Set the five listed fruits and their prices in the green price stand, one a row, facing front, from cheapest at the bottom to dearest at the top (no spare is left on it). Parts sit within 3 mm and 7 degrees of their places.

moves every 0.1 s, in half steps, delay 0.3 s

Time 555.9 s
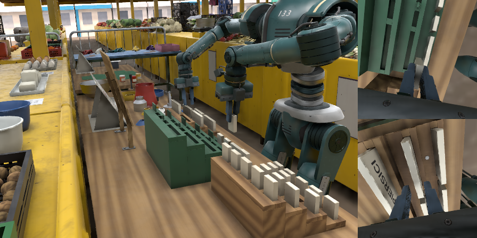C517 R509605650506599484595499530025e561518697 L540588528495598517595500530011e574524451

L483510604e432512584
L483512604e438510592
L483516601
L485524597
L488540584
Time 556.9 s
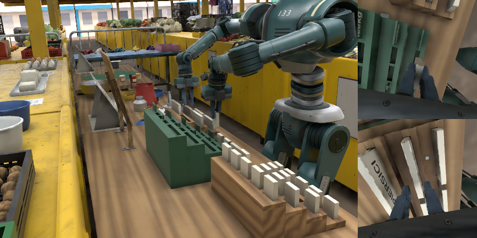C517 R509605650506599484595499530025e561518697 L533602577495598517595499530011e547535493

L501518499
hold
L499500499
hold
hold
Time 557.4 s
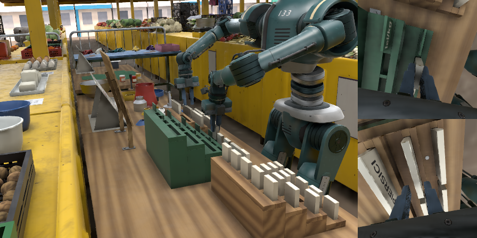C517 R509605650506599484595500530025e561518697 L533614577495598517595500530011e549543496

L500506500
L499512499
L500520500
L501524499
L501520499
L500514500500500500514
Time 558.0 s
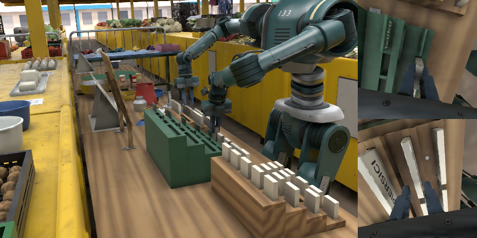C517 R509605650506599484595499530025e561518697 L532616577495598517595500530011e549544496

L500508500
hold
hold
L500498500
L500486500
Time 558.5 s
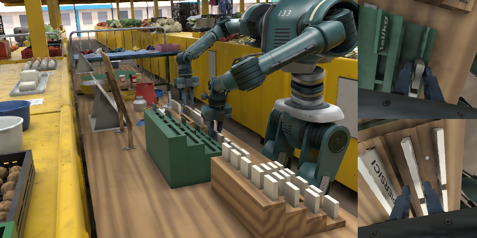C517 R509605650506599484595499530025e561518697 L533620577495598517595500530025e550546496

L500470500
L499444499
L502424491
L509426470
L517442443
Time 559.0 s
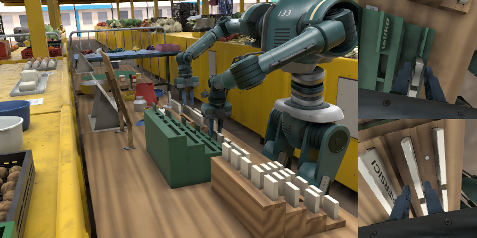C517 R509605650506599484595499530025e561518697 L533616577495598517595500530025e549542495

L523464418
L528484404
L531496398e550480404
L532502397e558482410
L532504397e568482411
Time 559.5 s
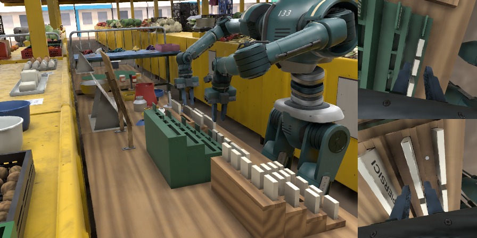C517 R509605650506599484595499530025e561518697 L537600562495598517595500530025e553534477

L531504398
L531504398
L531504398
L532504397
L532502397
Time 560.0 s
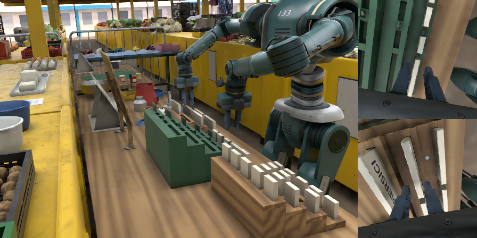C517 R509605650506599484595500530025e561518697 L545600534494598517595500530025e574529453

L531502398
L532504397e609478467
L534504398e608478477
L531504398e606482485
L528508404
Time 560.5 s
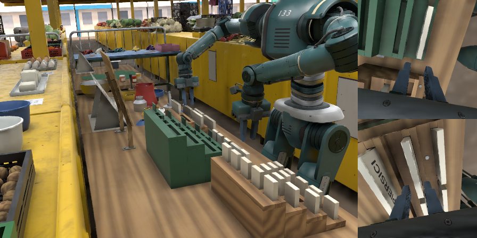C517 R509605650506599484595500530025e561518697 L553601508494598517595500530025e598525440

L526512415
L519514441
L510514466
L504510484
L501504496
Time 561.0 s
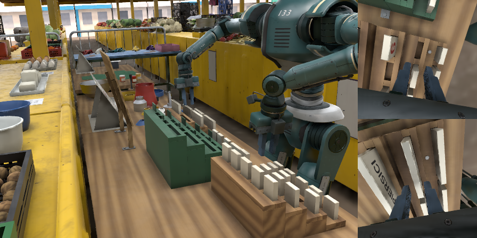C517 R509605650506599484595500530025e561518697 L562603480494598517595501530025e627521437

hold
hold
hold
L501524501
L501544501500498500495
L501544501
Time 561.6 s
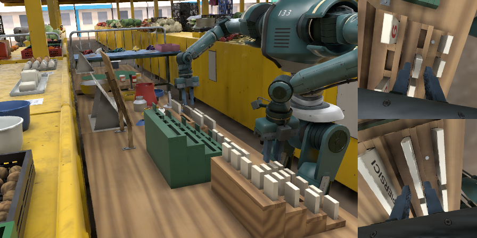C517 R509605650506599484595499530025e561518697 L563605477494598517595500530025e627521437

L500532500
L500516500
hold
L500500500
L500500500500500500480
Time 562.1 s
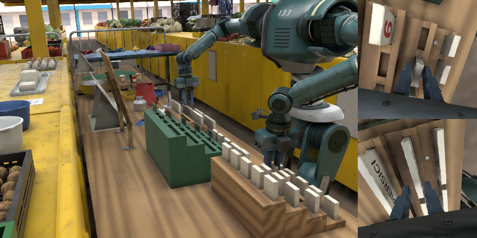C517 R509605650506599484595499530025e561518697 L563614478494598517595500531020e623523437

hold
hold
hold
L500498500
L500486500
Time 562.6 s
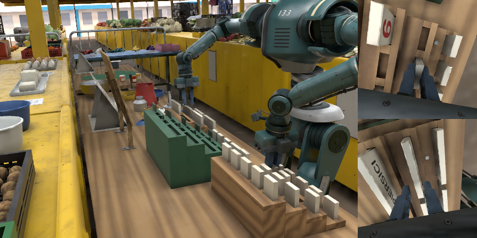C517 R509605650506599484595499530025e561518697 L563614477494598517595500531011e623523437

L499470501
L492452515
L483442533
L469454558e450494498
L456472581e412500501
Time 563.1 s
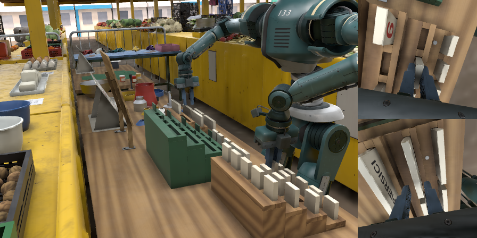C517 R509605650506599484595500530025e561518697 L562608479494598517595501531011e625522437

L449488594e390504508
L449498597
L449502597
L451504598
L449504597
